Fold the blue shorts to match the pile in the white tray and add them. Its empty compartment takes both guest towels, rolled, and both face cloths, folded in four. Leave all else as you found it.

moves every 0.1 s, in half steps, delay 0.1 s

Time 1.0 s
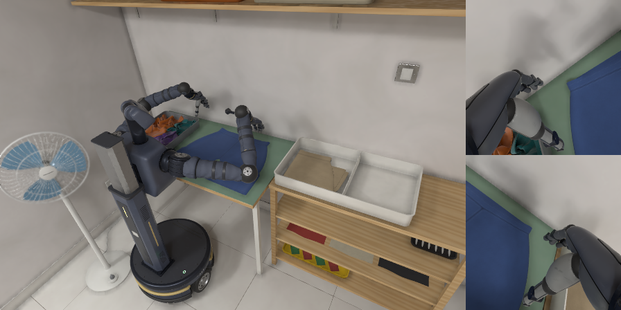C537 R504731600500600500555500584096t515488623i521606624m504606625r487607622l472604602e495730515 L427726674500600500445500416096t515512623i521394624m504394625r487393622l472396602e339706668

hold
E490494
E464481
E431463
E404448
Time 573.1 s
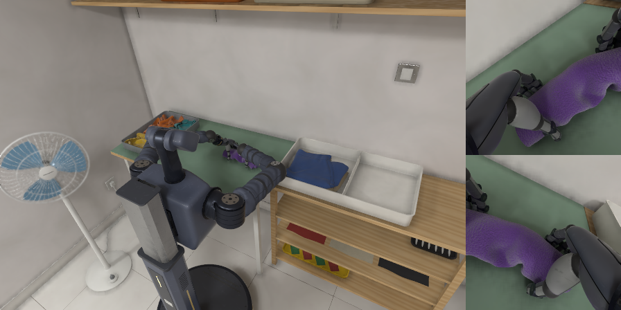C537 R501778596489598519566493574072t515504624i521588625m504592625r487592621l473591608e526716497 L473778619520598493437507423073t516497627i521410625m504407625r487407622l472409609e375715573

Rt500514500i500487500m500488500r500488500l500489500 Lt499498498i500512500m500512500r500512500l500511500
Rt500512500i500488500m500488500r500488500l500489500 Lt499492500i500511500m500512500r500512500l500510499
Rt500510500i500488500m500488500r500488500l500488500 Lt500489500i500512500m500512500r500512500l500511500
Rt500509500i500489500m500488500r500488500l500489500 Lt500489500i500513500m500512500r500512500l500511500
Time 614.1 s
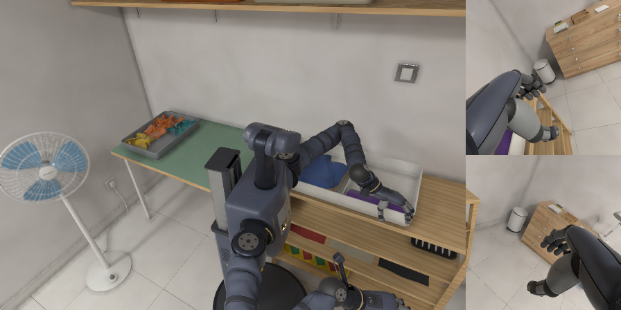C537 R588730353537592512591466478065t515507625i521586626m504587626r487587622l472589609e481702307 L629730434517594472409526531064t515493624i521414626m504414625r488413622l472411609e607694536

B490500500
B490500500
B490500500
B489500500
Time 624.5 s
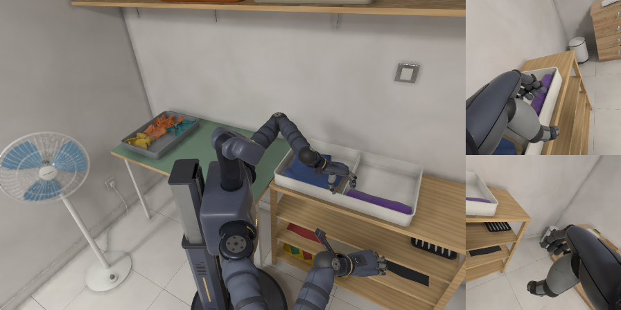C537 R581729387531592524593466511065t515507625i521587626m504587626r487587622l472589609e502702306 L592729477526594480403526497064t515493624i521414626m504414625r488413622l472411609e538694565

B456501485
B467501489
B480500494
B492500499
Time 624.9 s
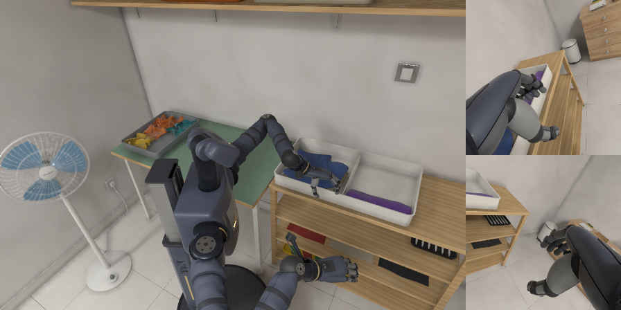C537 R561729383532592523594465507065t515507625i521587626m504587626r487587622l472589609e475702306 L575729473525594479404526501064t515493624i521414626m504414625r488413622l472411609e524694563

B494500498
B486500494
B476501490
B466501487
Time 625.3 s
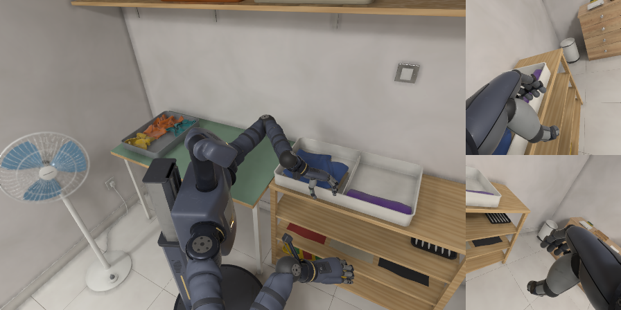C537 R557730383532592523594466506065t515507625i521587626m504587626r487587622l472589609e470702307 L572730472524595479403525502064t515493624i521414626m504414625r488413622l472411609e520694563

B458501486
B451501484
B444501480
B439501478
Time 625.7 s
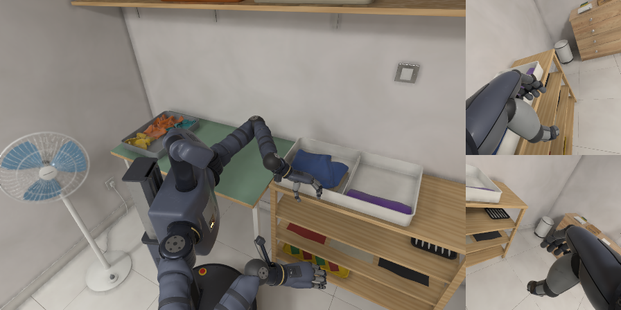C537 R531730380533592521594466500065t515507625i521587626m504587626r487587622l472589609e437702309 L551730468523595477404526508064t515493624i521414626m504414625r488413622l472411609e504694562

B435502476
B432502474
B430502475
L500500500 B431502476
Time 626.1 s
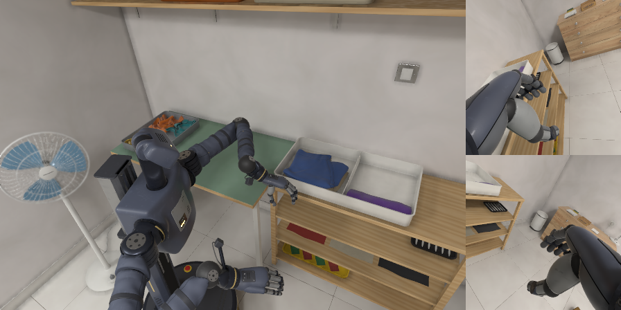C537 R500730377535592518594466494065t515507625i521587626m504587626r487587622l472589609e408702312 L526730464522595476405526515064t515493624i521414626m504414625r488413622l472411609e489694561

B432502475
B435502477
B439501478
B444501480
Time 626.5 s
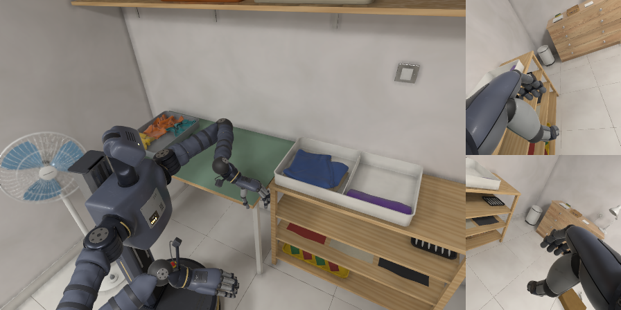C537 R466729378536592516593466487065t515507625i521587626m504587626r487587622l472589609e369702320 L499729462520594474406526522064t515493624i521414626m504414625r488413622l472411609e469694561

B450501481
L502500501 B458501484
B466501488
B475500492
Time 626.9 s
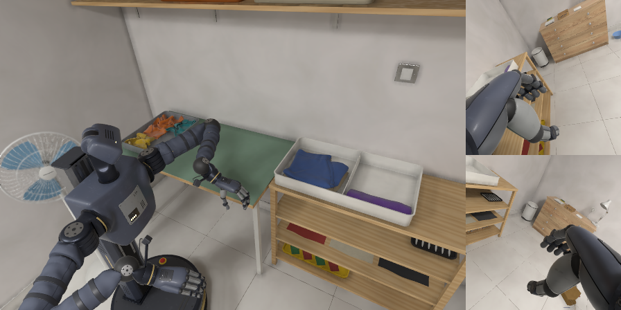C537 R442729380537592514592465482065t515507625i521587626m504587626r487587622l472589609e340702328 L479729462519594473407526527064t515493624i521414626m504414625r488413622l472411609e454694563

B485500496
B494500498
B499500502
B502500510
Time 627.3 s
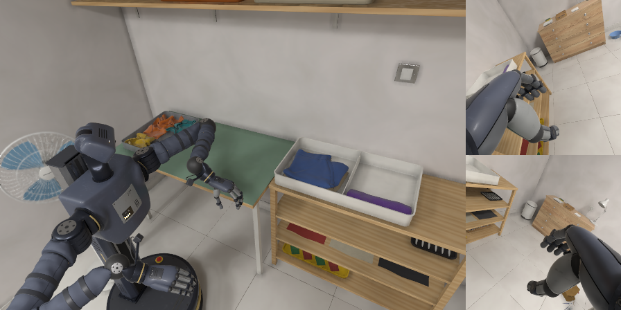C537 R436730381537592513592466481065t515507625i521587626m504587626r487587622l472589609e332702330 L474729464519594473407526527064t515493624i521414626m504414625r488413622l472411609e448694565

B503500521
R501498503 L499500504 B503500530
B503500539
L501500503 B504500548
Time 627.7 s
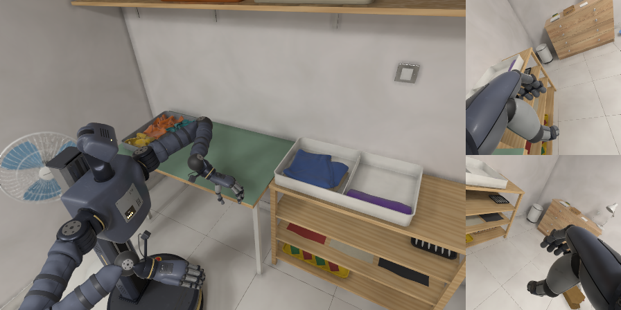C537 R445729389536592517593466490065t515507625i521587626m504587626r487587622l472589609e345702329 L475729475521594475405526519064t515493624i521414626m504414625r488413622l472411609e440694573

B505500556
R501500503 L501500503 B505501562
B505501568
B506501573
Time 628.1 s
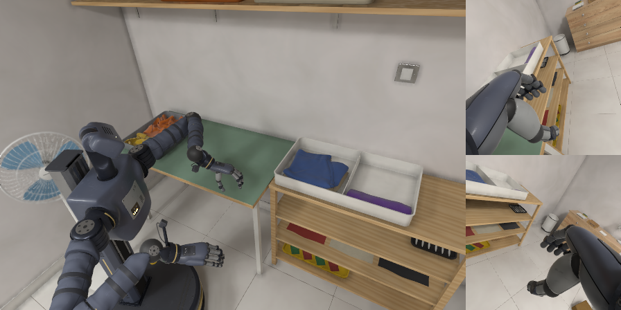C537 R459730406532592522594466504065t515507625i521587626m504587626r487587622l472589609e366702330 L475729495524595478403526504064t515493624i521414626m504414625r488413622l472411609e427694585

L499500502 B507501576
B507501579
B506501581
B506501581
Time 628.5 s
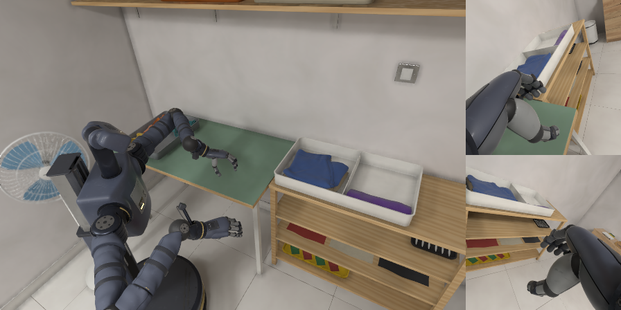C537 R475730438525592530589466529065t515507625i521587626m504587626r487587622l472589609e409702342 L468730528529595485406526478064t515493624i521414626m504414625r488413622l472411609e394694603

B506501581
R500500500 B507501579
B506501576
B506501572
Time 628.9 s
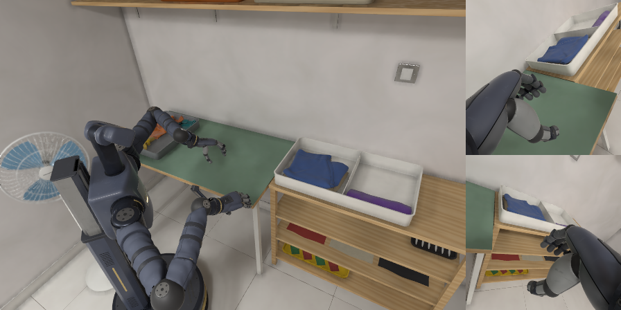C537 R482729466519592535581466547065t515507625i521587626m504587626r487587622l472589609e434702356 L455729552532594492413526459064t515493624i521414626m504414625r488413622l472411609e371694610

B505501568
B505501562
B504501556
B504501549
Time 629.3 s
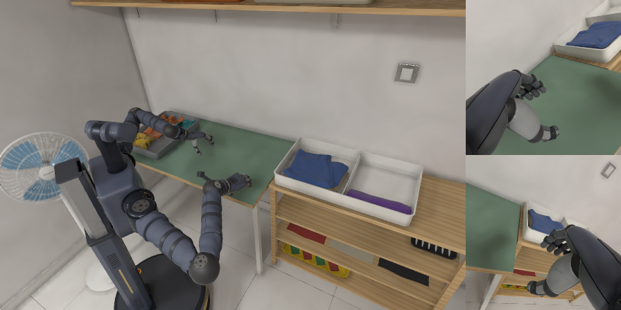C537 R482730495511592538569466564065t515507625i521587626m504587626r487587622l472589609e462702380 L437730574533594499424526441064t515493624i521414626m504414625r488413622l472411609e339694611

L501500498 B503501540
R500498498 B502501531
B501501523
R501500496 B501501514
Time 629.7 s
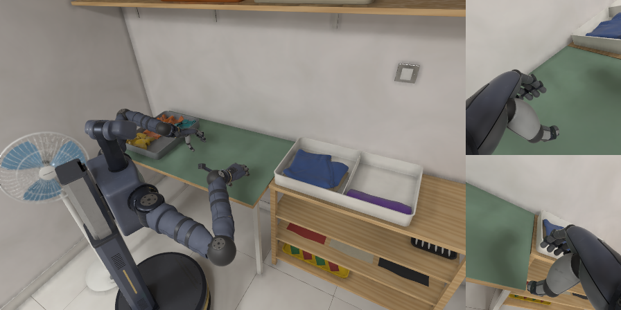C537 R481729508507592538563466570065t515507625i521587626m504587626r487587622l472589609e471702390 L429730582533594502429526434064t515493624i521414626m504414625r488413622l472411609e329694610

L502498498 B502501508
B509501512
B522501527
R501502506 L501504506 B535502540
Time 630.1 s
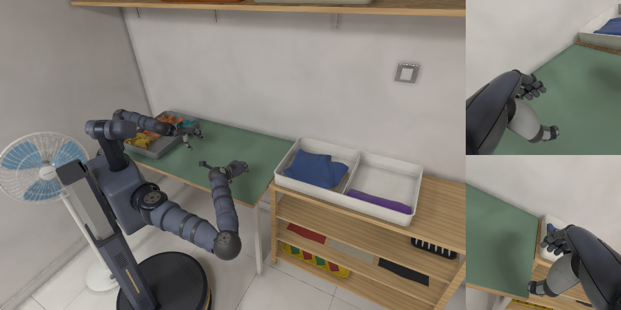C537 R481729514505592539559465573065t515507625i521587626m504587626r487587622l472589609e475702396 L425729586533594504433526431064t515493624i521414626m504414625r488413622l472411609e325694610

B545502549
R502502508 B551503556
R500500502 L500500502 B553503561
B550503560
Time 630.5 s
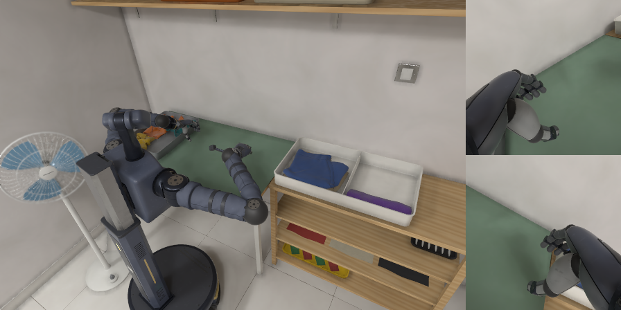C537 R486730550498592539546466582065t515507625i521587626m504587626r487587622l472589609e499702429 L419730611531595509446526420064t515493624i521414626m504414625r488413622l472411609e316694616

B544502552
B535501540
B523500525
B509500510
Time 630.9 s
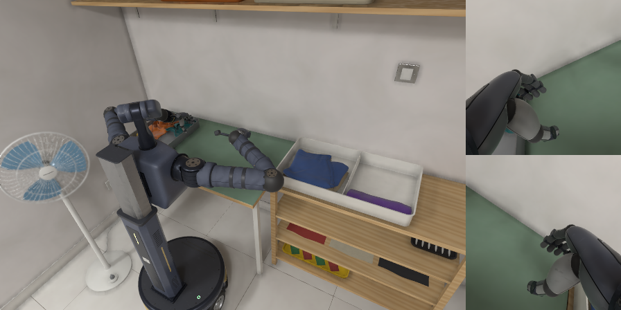C537 R486730582492592538533466588065t515507625i521587626m504587626r487587622l472589609e519702468 L410730632530595514459526413064t515493624i521414626m504414625r488413622l472411609e306694621

R500496490 L500496492
hold
L500498498
hold
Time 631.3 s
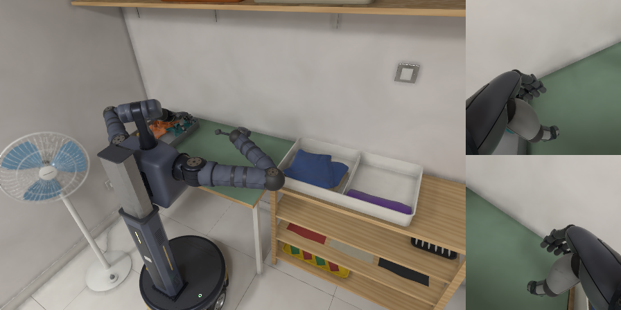C537 R486729582492592539532466588065t515507625i521587626m504587626r487587622l472589609e520702471 L410729632530594514459526413064t515493624i521414626m504414625r488413622l472411609e306694622

hold
hold
hold
R500500500
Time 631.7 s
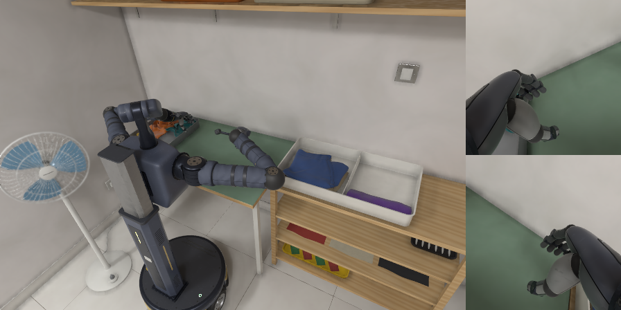C537 R486729583492592539532466588065t515507625i521587626m504587626r487587622l472589609e520702472 L410729632530594514459526412064t515493624i521414626m504414625r488413622l472411609e306694621

hold
B501500499
B504500489
B511500472
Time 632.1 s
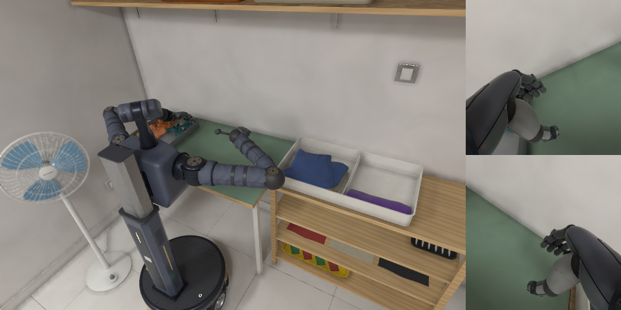C537 R486729583492592539532466588065t515507625i521587626m504587626r487587622l472589609e520702472 L410729633530594514459526413064t515493624i521414626m504414625r488413622l472411609e306694622

R502500498 L504500501 B519499454
R506502501 B524499441
B525498437
R502500498 L502500498 B523499442
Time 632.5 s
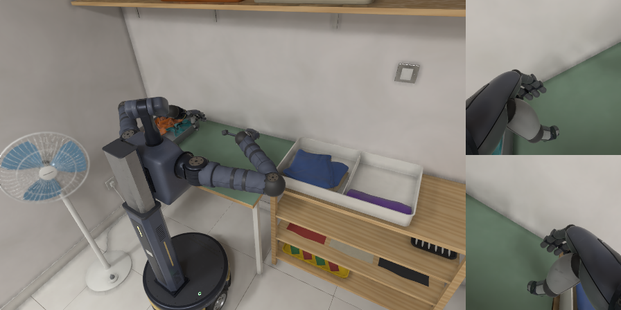C537 R500730576497592539544466583065t515507625i521587626m504587626r487587622l472589609e520702462 L432730635531594510448526419064t515493624i521414626m504414625r488413622l472411609e324694635

B518499455
R496498498 B510499474
hold
R494498502 L492498500
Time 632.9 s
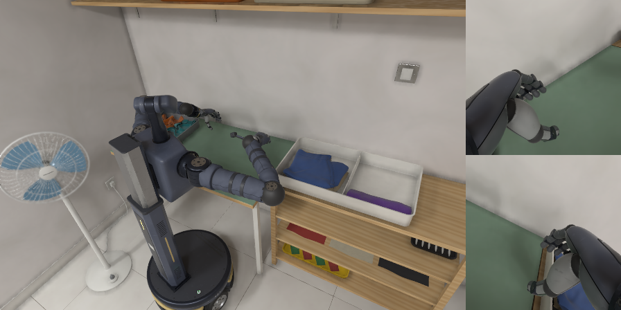C537 R511730567502592539553466578065t515507625i521587626m504587626r487587622l472589609e517702450 L450730634532595506439526425064t515493624i521414626m504414625r488413622l472411609e346694649

hold
hold
hold
L502500500
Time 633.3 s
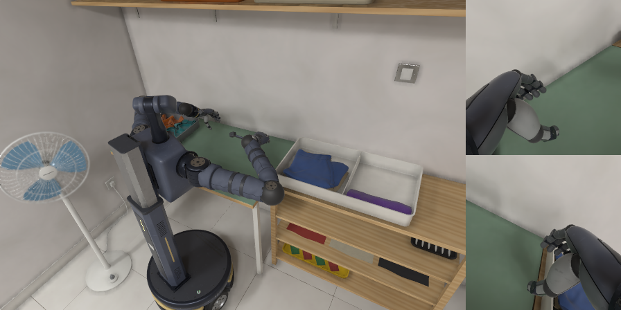C537 R510730568502592539553466578065t515507625i521587626m504587626r487587622l472589609e517702451 L449729634532594506439526425064t515493624i521414626m504414625r488413622l472411609e345694648

hold
hold
hold
hold
Lt500501500i500499500 B500500500
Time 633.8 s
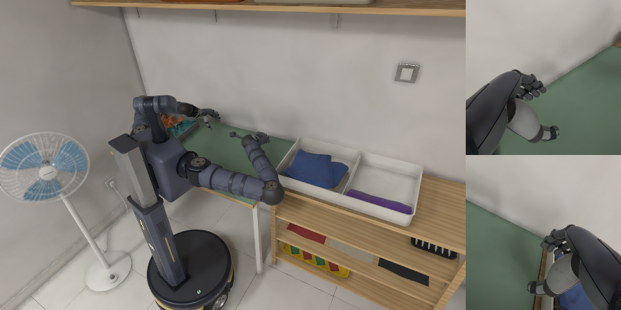C537 R510730568502592539552466578065t515507625i521587626m504587626r487587622l472589609e517702451 L449729634532594507439526425064t515493624i521414626m504414625r488413622l472411609e345694648

Lt500505501i500494501m501496501r500507499l500501501
Lt500512500i501488500m501490501r500528489l502517501
Lt500516499i502484499m502484501r502544466l506543488
Lt500514498i502490499m502484499r502537450l507549462
Li501493498r502517458l504529452
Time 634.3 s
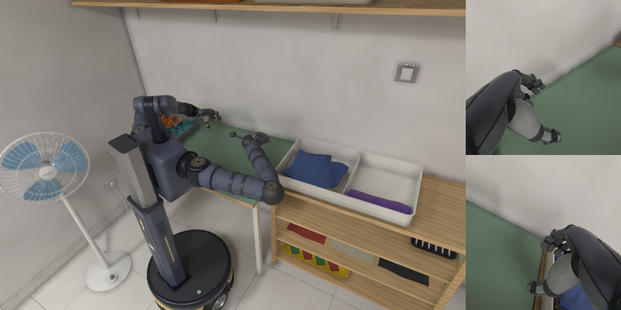C537 R510730568502592539552466578065t515507625i521587626m504587626r487587622l472589609e517702451 L449729634532594507439526425092t515507624i523398625m505401626r489452599l477444604e345694648

Li501497499l500507466
Ll499497486
Ll500499496
hold
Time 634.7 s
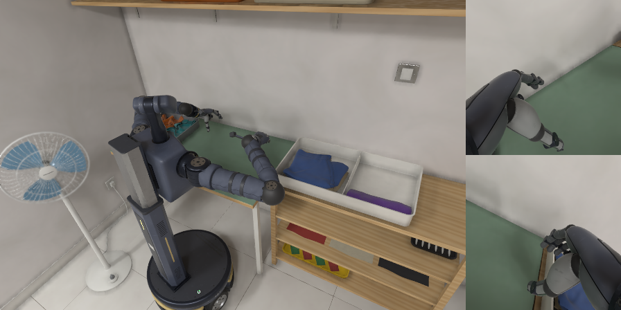C537 R510729568502592539552466578065t515507625i521587626m504587626r487587622l472589609e517702451 L449729634532594507439526425096t515512623i524394624m506394625r490460567l478461562e345694648

hold
Ll501500499
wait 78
R500494500 L500494500
R500482500e500482500 L500482500e500482500
R500466500e500466500 L500466500e500466500
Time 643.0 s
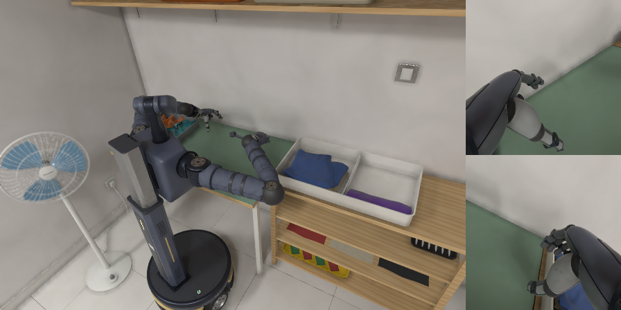C537 R510729568502592539552466578065t515507625i521587626m504587626r487587622l472589609e517702451 L449729634532594507439526425096t515512623i524394624m506394625r490460566l479461560e345694648

R500454500e500458500 L500454500e500458500
R500452500e500460502 L498452498e500458500
R500454500e500458500 L500454500e500456500
R500456500e500456500 L500456500e500456500
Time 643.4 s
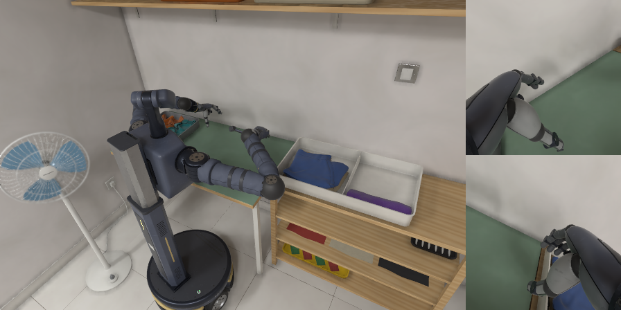C537 R510720568502592539552466578065t515507625i521587626m504587626r487587622l472589609e517694451 L449720634532594507439526425096t515512623i524394624m506394625r490460566l479461560e345686648

R500458500e500458500 L500458500e500458500
R498460500e500460500 L500460500e500460500
R498462500e500462500 L500464500e500462500
R500462500e500462500 L500462500e500462500
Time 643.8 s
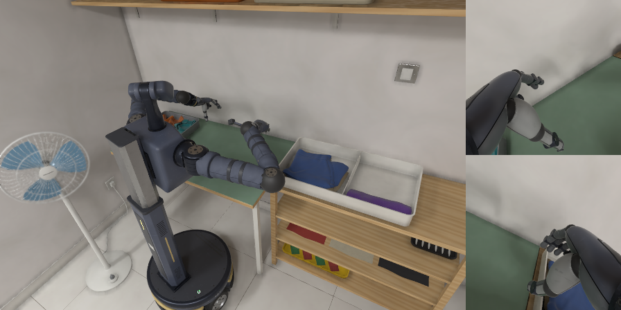C537 R510710568502592539552466578065t515507625i521587626m504587626r487587622l472589609e517683452 L449710634532594507439526425096t515512623i524394624m506394625r490460566l479461560e345674648

R500462500e500462500 L500462500e500462500
R500462500e500462500 L500462500e500462500
R500466500e500462498 L500466500e500464500
R500476500e498466498 L500476500e498468502
